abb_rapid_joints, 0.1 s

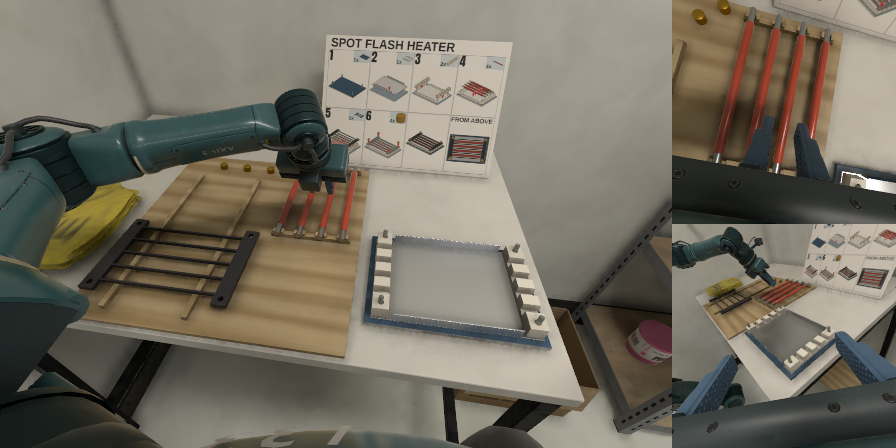R joints 17 33 17 109 -78 93 -47, 436 -244 196, 29 91 -31, 95 -30 0, 110. L joints 74 53 -76 103 -125 80 67, 554 280 92, 47 13 -87, 28 -96 1, 24. Torso joints 337. Base. Camera 104 36 470, 66 31 -68, 43 -90 0
T_ROB_R: MoveAbsJ [17.0,32.7,17.4,108.6,-78.4,93.1,-46.9], vmax, fine, tool0;
T_ROB_R: g_MoveTo 110.0;
T_ROB_L: MoveAbsJ [74.0,53.4,-76.4,103.5,-125.2,80.1,66.9], vmax, fine, tool0;
T_ROB_L: g_MoveTo 24.4;
Set_torso [337.1];
Set_base [0.0,0.0,0.0];

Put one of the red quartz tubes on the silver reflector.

T_ROB_L: MoveAbsJ [74.9,56.3,-77.2,96.9,-123.6,73.7,59.7], vmax, fine, tool0;
